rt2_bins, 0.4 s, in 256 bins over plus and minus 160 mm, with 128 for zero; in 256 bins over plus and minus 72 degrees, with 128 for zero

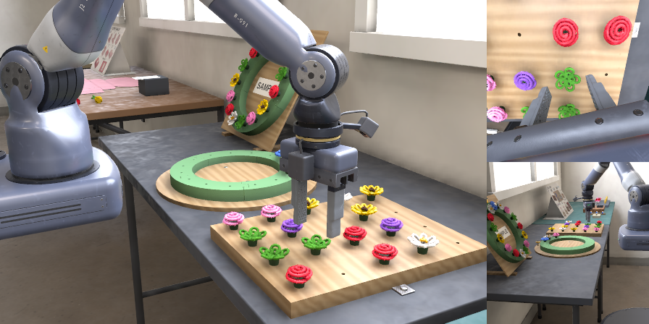R 390 -375 77, 0 0 -100, 26 -97 0, 56. Base. Camera -17 -1006 396, 40 87 -29, 91 -42 -2

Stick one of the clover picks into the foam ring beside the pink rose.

0 129 129 128 128 128 128 125 128 128 128
